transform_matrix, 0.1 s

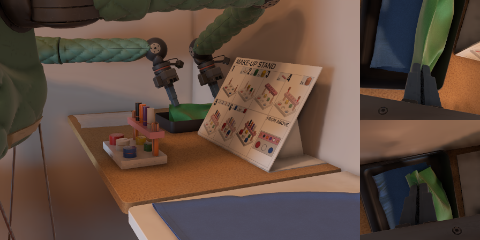R 871 -453 94, -6 -37 -93, -76 -58 28, 2. L 762 -306 95, -7 -37 -93, -77 -57 28, 2. Base. Camera -648 -635 354, 95 21 -22, 22 -98 0
right matrix: 0.643 -0.763 -0.065 0.871 -0.727 -0.581 -0.366 -0.453 0.242 0.282 -0.928 0.094; gripper: 0.002
left matrix: 0.635 -0.770 -0.065 0.762 -0.732 -0.572 -0.371 -0.306 0.248 0.283 -0.926 0.095; gripper: 0.002
base: 0.000 0.000 0.000

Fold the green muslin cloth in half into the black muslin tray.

right matrix: 0.635 -0.771 -0.041 0.882 -0.733 -0.585 -0.347 -0.446 0.244 0.250 -0.937 0.082; gripper: 0.003
left matrix: 0.630 -0.776 -0.035 0.772 -0.735 -0.580 -0.351 -0.298 0.252 0.247 -0.936 0.082; gripper: 0.003
base: 0.000 0.000 0.001
